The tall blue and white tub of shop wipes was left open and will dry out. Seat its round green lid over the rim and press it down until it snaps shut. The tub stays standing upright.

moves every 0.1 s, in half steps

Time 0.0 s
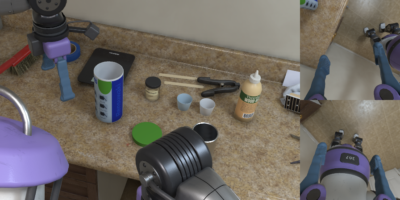C543 R510646323500600500552500415100e556601258 L455642415500600500552500415100e381596385

hold
R500506500 L500506500
R500520500e500518500 L500520500e500518500
R500536500e500536500 L500536500e500536500
R500546500e500544500 L500546500e500544500
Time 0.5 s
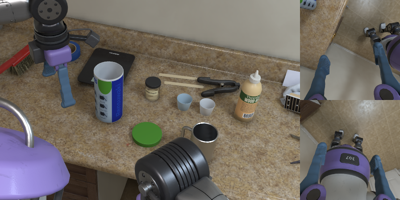C543 R510652323500600500552500415100e556605258 L455648414499600500552500415100e381600385

R500548500e502544501 L500548500e499544502
R500542500e502542501 L500542500e499540502
R500534500e500536500 L500534500e500536500
R500522500e495528497 L500522500e503530497
Re496514499
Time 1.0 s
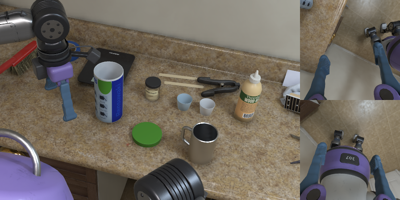C543 R510661323500600500552500415100e556616258 L455657414500600500552500415100e381611385

hold
hold
R500502500 L500502500
hold
L506506507
L523520521501498498500
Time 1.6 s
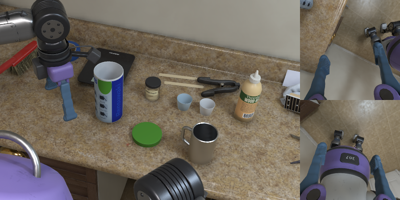C543 R510661323500600500552500415100e556616258 L455658415499600500552500415100e382611385

L537534535503496495500
L549546546505494494500
L557556552505494494500
L561562553504494493500e550504537
L562566555506492492500
